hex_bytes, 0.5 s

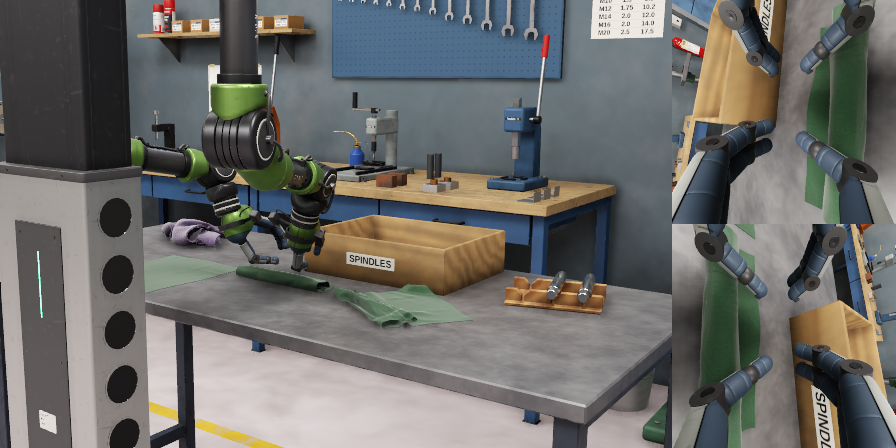R -61 397 1847, 6 62 78, 41 -73 55, 23, tips 0 -21 145, 12 19 146, -12 19 147. L -134 397 1902, 73 62 28, -41 73 -55, 24, tips 0 21 146, 12 -19 147, -12 -20 146. Base. Camera 458, 0 17 99, 100 0 0

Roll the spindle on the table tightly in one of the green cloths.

8496C575A800800800CFF80080280E80080080080080080084D93875D800800800CF7800800800800800800800800800800800800
